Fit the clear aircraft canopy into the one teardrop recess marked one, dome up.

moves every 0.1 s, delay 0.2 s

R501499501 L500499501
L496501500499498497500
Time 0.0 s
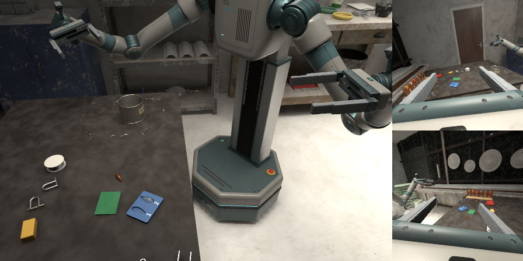C537 R396582474557507418419522445128e414619576 L559580393400507494494501600128e645637451

L489505498498496493500
L476511494495492486500
L463517490493489478500
L453523487492486472500
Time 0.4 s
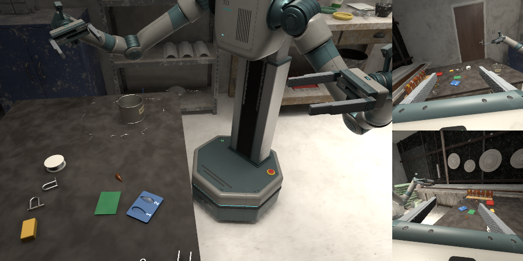C537 R396581474557507418419522445128e414619576 L555581392401514490490504599128e647635450

L447526486491485468500
L451525487492487470500
L458521490493490474500
R500499502 L466517492494493479500
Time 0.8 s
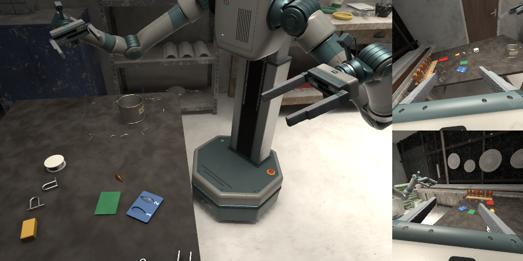C537 R396581474557507418419522445128e414619576 L539590387414544473479518596128e653616435

L470515493495494482483
L475513494496496486500
L482509496497497490500
L488507497499498493500e495451481
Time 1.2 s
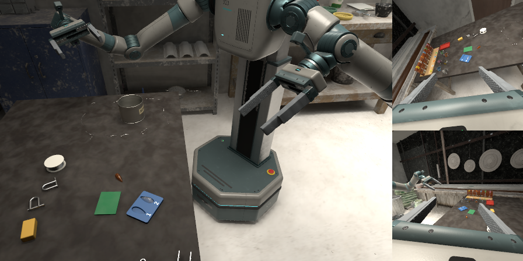C537 R396581474557507418419522445128e414619576 L527596384429560464477529593111e652591419

L491506498499499494500e489469484
L492505498499499495500e485484486
L492505498499499495500e481505487
L491505498499500495500
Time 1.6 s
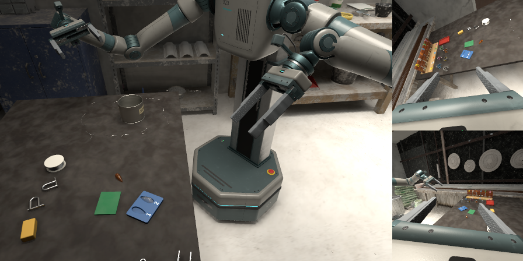C537 R396582474557507418419522445128e414619576 L523599382434565462477532592111e649578413

L490505499499500495500
L489505499499500495500
L489505499499499495500e465531488
L489505499499499495500e464530489
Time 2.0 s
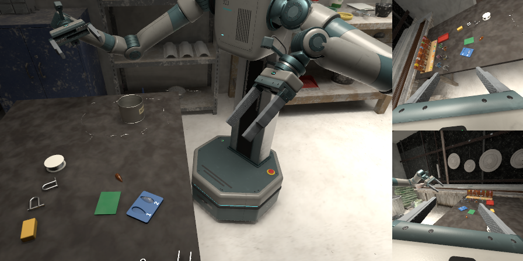C537 R396581474557507418419522445128e414619576 L520600381438568461479534592111e641584409

L488506499499499494484e461529489
L478512496499500490500e445529485
L465519493499501486500
L451527491499503482483
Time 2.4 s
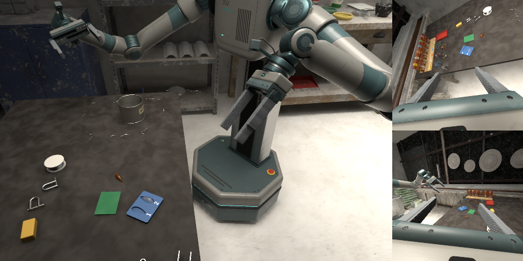C537 R396581474557507418419522445128e414619576 L516603380444572459481536591095e629593405

L442532490499504480500
L438537491500506479482
L436540491502508479500
L437543491504510480481
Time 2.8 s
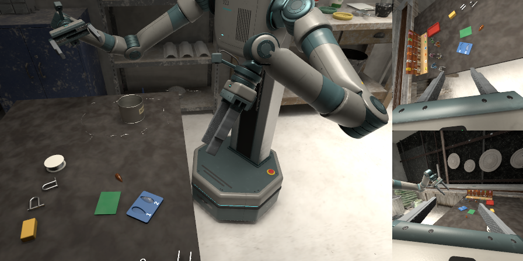C537 R396582474557507418419522445128e414619576 L497614376459583462493539592060e599600399

L438546491506512481500
R501499501 L443549493509514481493
L449550495512515482500
L456549496514515482500
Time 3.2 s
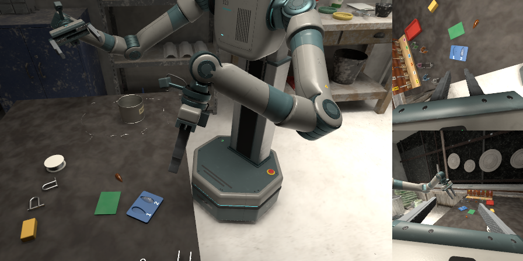C537 R396582474557507418419522445128e414619576 L476629373476593472514531594034e570600399

L465545497514513484500
L474539499514512486500
L484530500511509489500
L492522501508507492500
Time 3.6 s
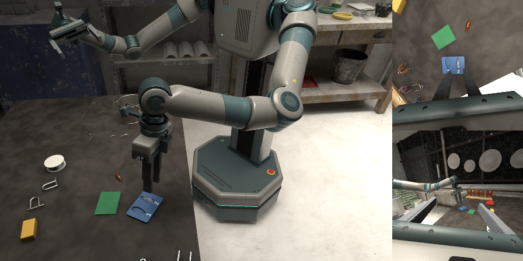C537 R396582474557507418419522445128e414619576 L463645372493599492534510594034e547595404

L497513501
L500506500
L501501500501500500500
hold
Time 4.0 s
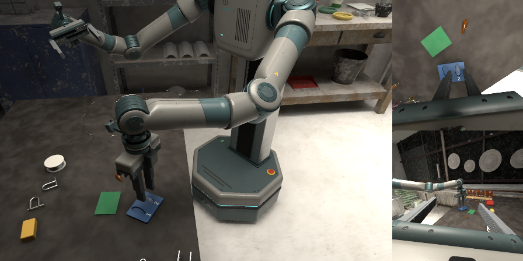C537 R396582474557507418419522445128e414619576 L460650372500600499540500592034e538593407

hold
hold
L502504500
L504508500
L504512500
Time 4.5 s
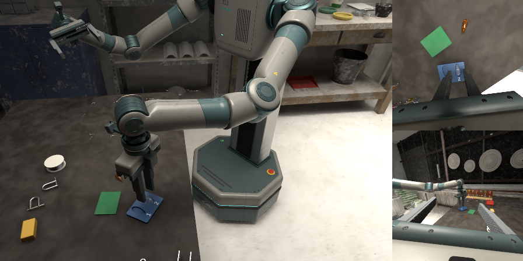C537 R396582474557507418419522445128e414619576 L460650372500600500540500592034e537592407

L504512500500500501489
L502510500
L502507500
L501503501
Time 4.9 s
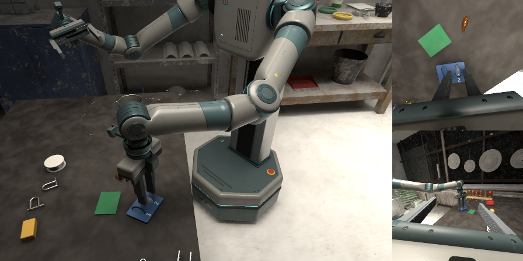C537 R396582474557507418419522445128e414619576 L461654372500600500540500592023e539595407

L501501501
L501500501
hold
hold
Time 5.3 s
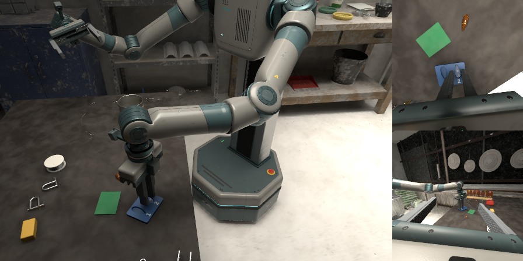C537 R396582474557507418419522445128e414619576 L461656372499600500540500592023e539595408

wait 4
L502498501
hold
L502498501
hold
hold
L501499501499500500494
hold
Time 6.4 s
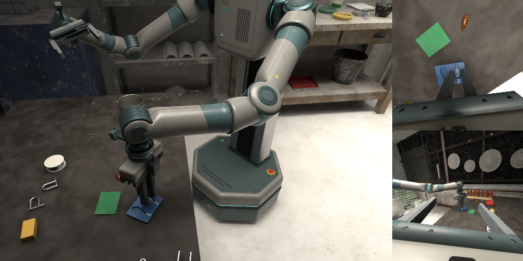C537 R396582474557507418419522445128e414619576 L461656372499600500540500592023e539595408

L502499501500500500494
hold
L502499500500500500495
hold
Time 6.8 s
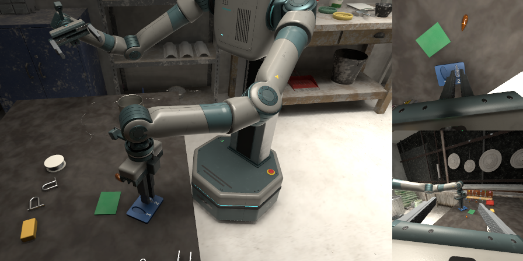C537 R396582474557507418419522445128e414619576 L461656372499600500540500592014e539595407

hold
L501499501
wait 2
L501497501
L501495501
